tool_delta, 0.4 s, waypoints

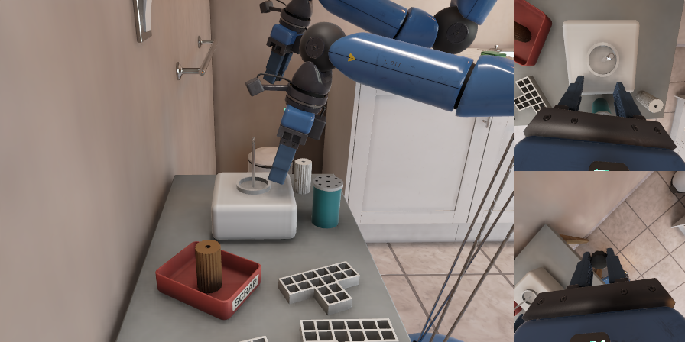R 42 212 1032, -31 93 18, 52 0 85, 28. L 43 311 700, -28 96 5, 17 0 98, 56. Base. Camera 428, 0 41 91, 100 -1 0

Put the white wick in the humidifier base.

R500500500500500500472 L445644502488501538500 B500500500
